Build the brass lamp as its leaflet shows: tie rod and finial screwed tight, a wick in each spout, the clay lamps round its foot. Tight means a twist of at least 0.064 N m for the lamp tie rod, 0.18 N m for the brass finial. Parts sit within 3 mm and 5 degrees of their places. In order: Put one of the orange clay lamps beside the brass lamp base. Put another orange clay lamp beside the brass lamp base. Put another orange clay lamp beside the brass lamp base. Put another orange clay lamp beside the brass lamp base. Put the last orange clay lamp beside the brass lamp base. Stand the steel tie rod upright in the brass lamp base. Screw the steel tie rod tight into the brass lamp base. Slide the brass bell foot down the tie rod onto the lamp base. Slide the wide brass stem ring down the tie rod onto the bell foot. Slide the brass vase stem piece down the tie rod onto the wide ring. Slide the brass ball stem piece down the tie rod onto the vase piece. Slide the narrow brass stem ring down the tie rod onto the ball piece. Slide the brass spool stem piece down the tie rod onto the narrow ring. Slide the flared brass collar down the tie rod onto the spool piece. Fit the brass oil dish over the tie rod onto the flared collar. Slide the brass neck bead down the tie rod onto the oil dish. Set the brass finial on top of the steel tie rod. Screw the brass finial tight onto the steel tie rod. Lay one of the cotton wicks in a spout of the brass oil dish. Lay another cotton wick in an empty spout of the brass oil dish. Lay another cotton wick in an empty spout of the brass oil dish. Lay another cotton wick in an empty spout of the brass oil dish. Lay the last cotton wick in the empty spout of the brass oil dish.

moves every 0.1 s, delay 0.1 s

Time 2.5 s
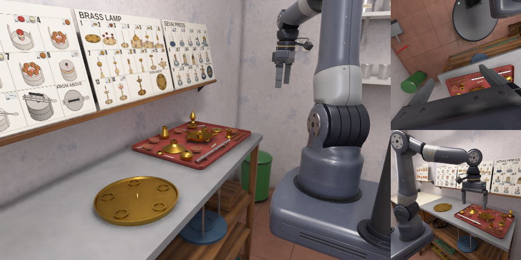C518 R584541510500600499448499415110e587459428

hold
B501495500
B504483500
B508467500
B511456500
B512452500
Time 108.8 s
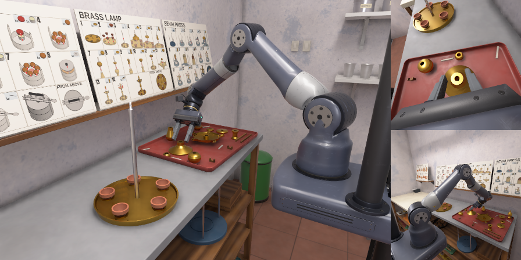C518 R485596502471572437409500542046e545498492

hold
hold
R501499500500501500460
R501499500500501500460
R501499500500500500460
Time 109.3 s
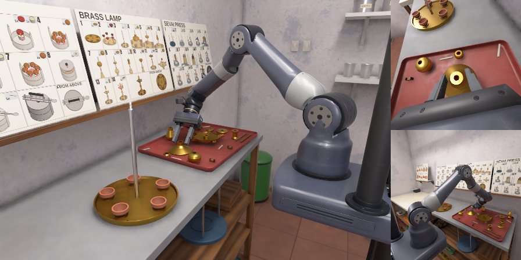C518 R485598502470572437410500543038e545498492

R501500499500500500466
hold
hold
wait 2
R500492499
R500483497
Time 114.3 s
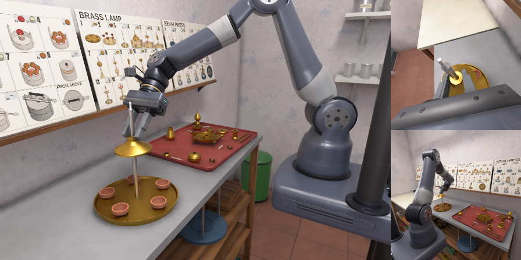C518 R459563414471572437409500542030e547471441

R500554501
R500553501
R500550501500501500500
R500537501
R500524500
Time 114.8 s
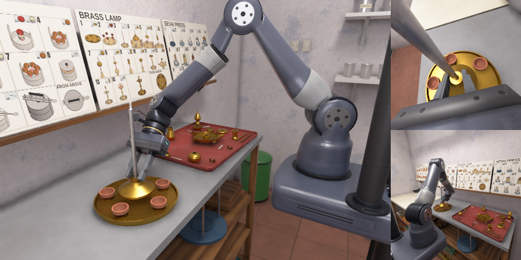C518 R459594414471572437409501542030e530485444

R500510500
hold
hold
R501498501
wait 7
R501499500500500500515
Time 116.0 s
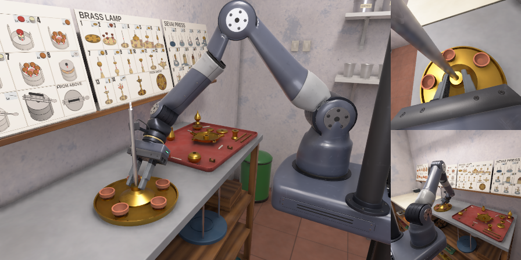C518 R459596414471572437410500543030e529486444

R501499500500500500514
hold
hold
R502498502
R503493507
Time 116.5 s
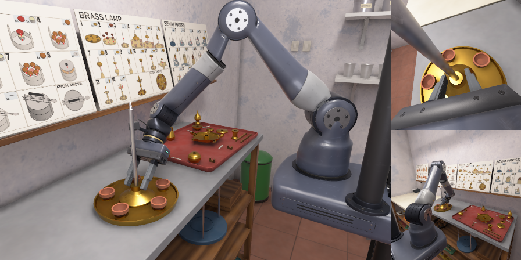C518 R459596414471572437410500543044e529486444

R506488514500500501500
R513482526500501501500
R520481538500502500529
R525488547500504500500
R528496553500505500500
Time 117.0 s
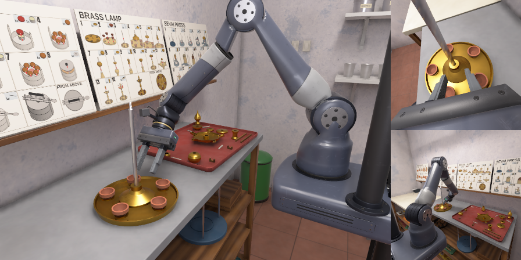C518 R465589427469572438411500545049e535481449

R529500556500505500500
R529503557500506500500
R530503556500506499500
R530502557500506499500
R530503557500506500500
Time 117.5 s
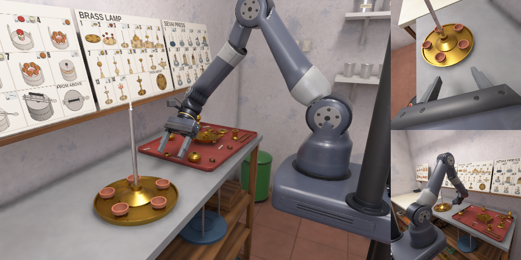C518 R483589461461571442417500555073e547478468

R529503557501505500500
R529503557501506499500
R529503556500506499500
R530503556500506500500
R529503556501506500500
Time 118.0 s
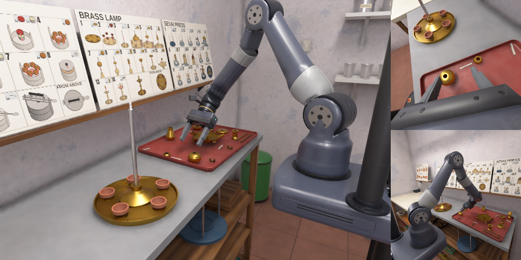C518 R499591492455571446423500564073e557481483

R529502556501506500500
R528502556500506500500
R529503557500506499500
R529503556500506499500
R529502555501506500500
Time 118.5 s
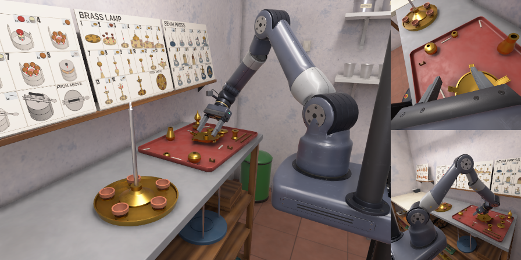C518 R513592519450572451431501572073e565486495

R530502556501506500500
R529502555500506500500
R528503555500506500500
R527502554500506500500
R524502546501505500500
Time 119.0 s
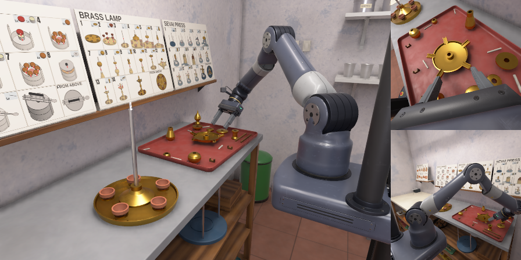C518 R529594551445572457439500579073e576498509

R518501534501503500500
R511500521500502500500
R504500508
hold
hold
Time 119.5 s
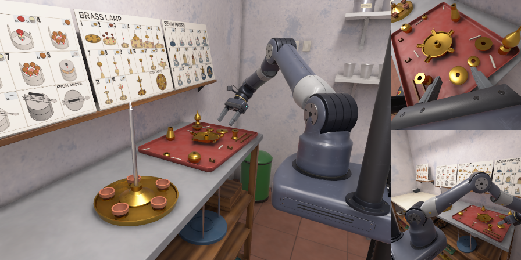C518 R536595564443572460443500582073e581508516

R500499499
hold
R499499499
R499499498
hold
hold
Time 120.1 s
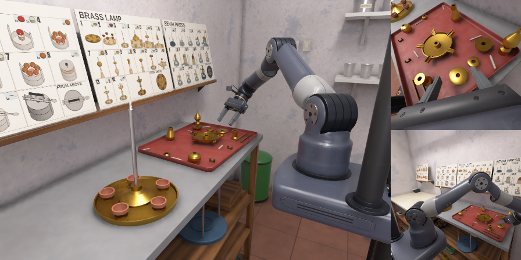C518 R535595564443572460443500582073e581508516

R499499499
R495503496
R492509494
R493515494
R495518496
R497517497
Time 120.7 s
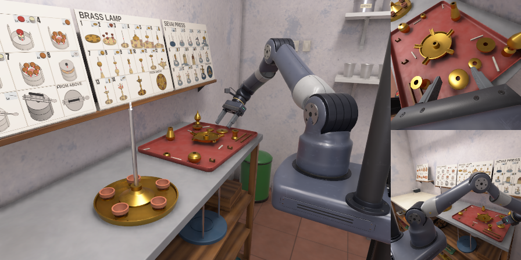C518 R532600562443572460443500582073e579510517

R499513498
R500507499
hold
R501499500501500500500
R501499499501500500460
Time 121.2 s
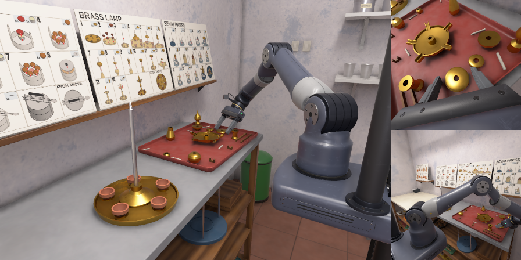C518 R532605561443572460443500582073e579512518

R501499499500500500460
R500499499500500500460
R500500499500500500464
hold
hold
